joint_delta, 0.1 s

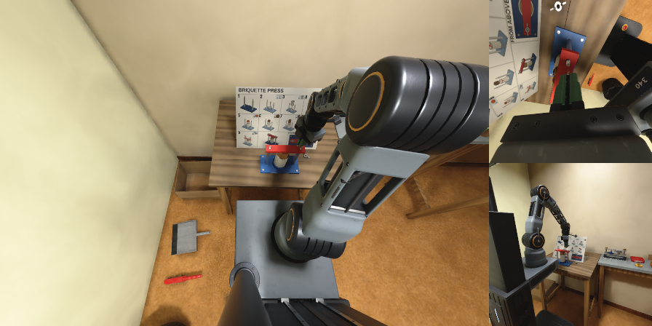R joints 11 11 127 0 42 -127, 399 -65 1034, 0 0 -100, -90 -43 0, 3. Torso joints 584. Base. Head 0 62. Camera 4 167 1593, 47 0 -88, 0 -100 0

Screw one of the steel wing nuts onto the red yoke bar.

R497509503504487499497 B500500500 E500499
